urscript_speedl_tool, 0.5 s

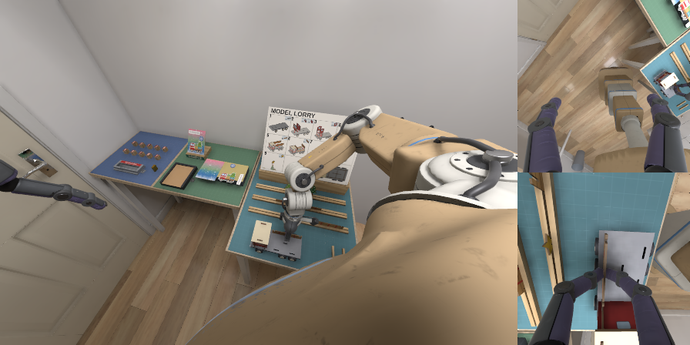R 112 663 274, -1 100 -2, -23 -3 -97, 0, tips 0 -6 145, 0 8 146. L -344 262 118, 0 100 0, 81 0 59, 126, tips 0 75 146, 0 -74 147. Base. Head -36 48. Camera 1568, 0 75 67, 100 0 0

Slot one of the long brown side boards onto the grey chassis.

speedl(in_tool([0.000, 0.001, -0.001, 0.00, 0.00, 0.00]), a=5) # right
rq_move(237) # right
set_thumb([0.000, -0.038, 0.012]) # right
set_index([0.000, 0.050, 0.018]) # right
speedl(in_tool([0.000, 0.000, 0.000, 0.00, 0.00, 0.00]), a=5) # left
rq_move(0) # left
set_thumb([0.000, 0.000, 0.000]) # left
set_index([0.000, 0.000, 0.000]) # left
set_base([0.000, 0.000, 0.000])
set_head([0.00, 0.00])
